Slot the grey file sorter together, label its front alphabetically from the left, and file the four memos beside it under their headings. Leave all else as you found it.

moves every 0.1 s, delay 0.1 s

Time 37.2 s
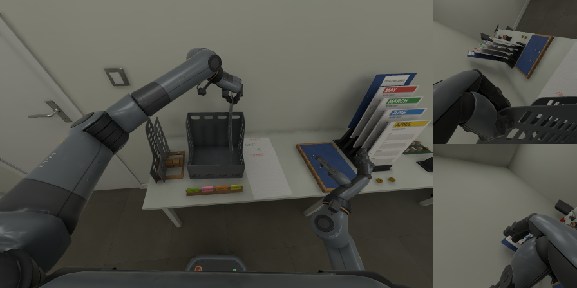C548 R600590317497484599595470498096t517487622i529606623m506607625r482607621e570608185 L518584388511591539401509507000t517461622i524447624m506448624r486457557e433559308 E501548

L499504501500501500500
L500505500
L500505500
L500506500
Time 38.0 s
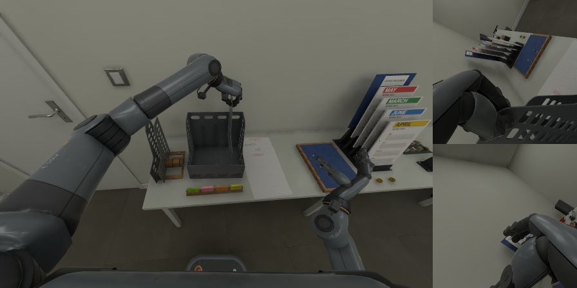C548 R600590317497484599595470498096t517487622i529606623m506607625r482607621e570608185 L518588389511591539401509508000t517461622i524447624m506448624r486457557e433561308 E501548

L500504499
hold
hold
L500508501
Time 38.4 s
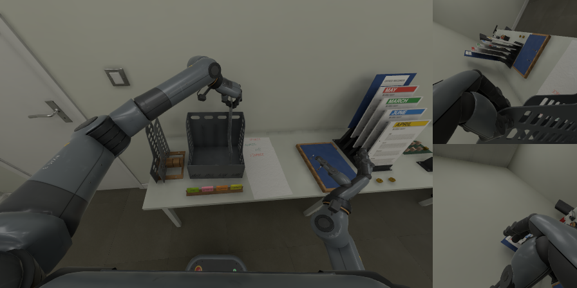C548 R600590317497484599595470498096t517487622i529606623m506607625r482607621e570608185 L518590389511591539401509508000t517461622i524447624m506448624r486457557e433561307 E501548

L500518501
L500528501
L500535502499499500500e502512498
L500542501e502514497
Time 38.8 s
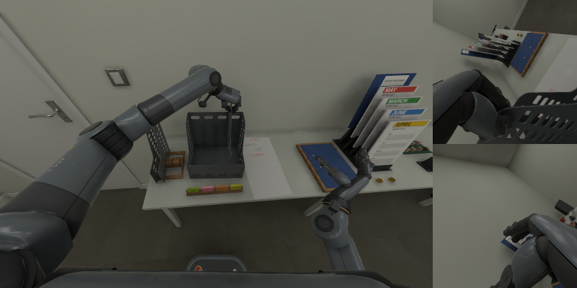C548 R600590317497484599595470498096t517487622i529606623m506607625r482607621e570608185 L518599389511592539401509507000t517461622i524447624m506448624r486457557e434565307 E501548

L500543500500500500500
L500534500
L500523499
L500515499
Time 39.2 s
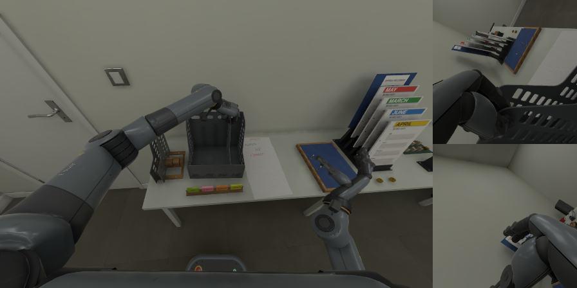C548 R600590317497484599595470498096t517487622i529606623m506607625r482607621e570608185 L518614390511592538401509507000t517461622i524447624m506448624r486457557e435571305 E501548

L500510499
L500504500
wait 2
Lt504474487i499518491m500512493
hold
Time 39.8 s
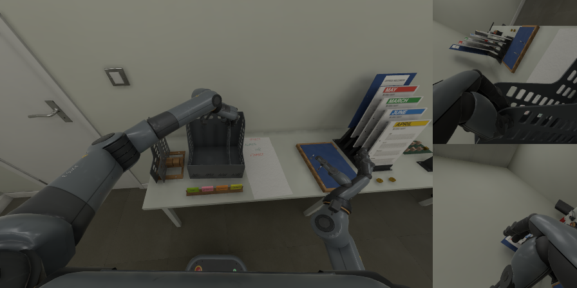C548 R600590317497484599595470498096t517487622i529606623m506607625r482607621e570608185 L518618390511592538401509507000t517461622i524447624m506448624r486457557e436573305 E501548

hold
Lt502486495i499509496m500506497
L500500499t501500500i500500501m500501500
Lt500501500i500499500m500499500
Lt500501500i500499500m500498500
L500499499t500501499i500498499m500498499
L499496498t500502500i500497500m500497500
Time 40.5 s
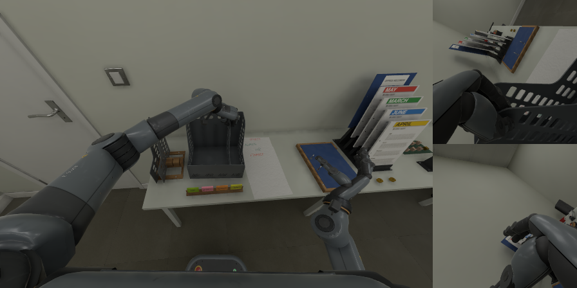C548 R600590317497484599595470498096t517487622i529606623m506607625r482607621e570608185 L518618389511592538401509507002t516463623i524445625m506445624r486457557e436573305 E501548

L498485494t500509500i501490499m500491500r500501504
L494475490i501490500m500490501r500501505
L478472487500499500500r500501505
L461476486t500502501r500501505
